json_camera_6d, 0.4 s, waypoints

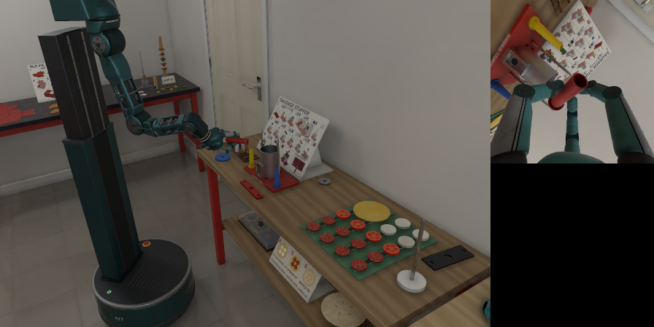R -48 -111 1721, 74 -7 67, 7 -98 -18, 21, tips 0 -24 152, 13 7 150, -15 9 150. Base. Camera 906, -5 -89 -46
{"arm": {"position": [-0.048, -0.111, 1.721], "rotation": [-0.668, -0.179, 0.722, 0.071, -0.982, -0.178], "gripper": 0.021, "thumb": [0.000, -0.024, 0.152], "index": [0.013, 0.007, 0.150], "middle": [-0.015, 0.009, 0.150]}, "base": [0.000, 0.000, 0.000]}

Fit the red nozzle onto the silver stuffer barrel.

{"arm": {"position": [-0.033, -0.079, 1.715], "rotation": [-0.794, 0.204, 0.572, -0.096, -0.972, 0.212], "gripper": 0.005, "thumb": [0.000, -0.006, 0.143], "index": [0.012, -0.002, 0.148], "middle": [-0.011, -0.004, 0.146]}, "base": [0.000, 0.000, 0.001]}
